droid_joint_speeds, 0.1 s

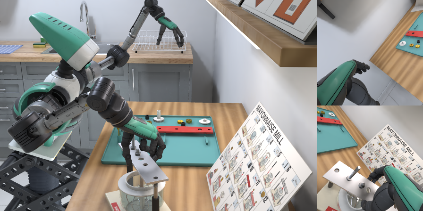R joints 146 80 -95 59 105 -97 -40, 486 -590 177, -2 1 -100, 91 41 -1, 50, tips 14 13 124, 23 78 125, 6 79 125, -10 43 56, -22 42 51. L joints 118 58 -40 76 82 -112 -3, 529 395 293, 0 1 -100, -94 34 1, 96, tips 15 12 123, 21 -106 124, 4 -106 125, -13 -107 122, -28 -104 102. Torso joints 119. Base. Camera 575 -1439 640, -5 94 -35, 100 5 0

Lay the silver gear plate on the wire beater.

[-0.03, 0.03, 0.00, 0.03, 0.01, 0.02, 0.00, 0.63, 0.000, 0.000, 0.000, 0.000, 0.000, 0.000, 0.000, 0.000, 0.000, 0.000, 0.000, 0.000, 0.000, 0.000, 0.000, 0.00, 0.00, 0.00, 0.00, 0.00, 0.00, 0.00, 0.00, 0.000, 0.000, 0.000, 0.000, 0.000, 0.000, 0.000, 0.000, 0.000, 0.000, 0.000, 0.000, 0.000, 0.000, 0.000, 0.000, 0.000, 0.000, 0.00]
